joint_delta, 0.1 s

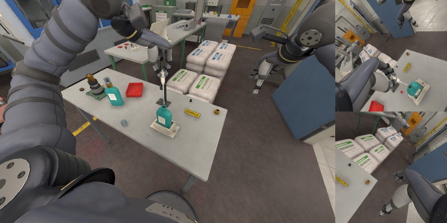R joints 92 32 -63 98 -119 100 -124, 586 -122 1155, 0 0 -100, 100 0 0, 96, tips 15 -12 123, 21 106 124, 4 106 125, -13 107 122, -28 104 102. L joints 97 61 -56 121 93 -88 33, 444 194 1201, 5 -4 -100, -86 50 -6, 5, tips 15 -37 124, 24 -57 125, 6 -56 125, -10 -43 56, -22 -42 51. Torso joints 687. Camera 122 32 1397, 61 27 -74, 40 -92 0

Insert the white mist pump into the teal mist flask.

R501499500499501501500500 L505509482504503514500495t501486495i499508497m500506497r500500500l500500500 T499
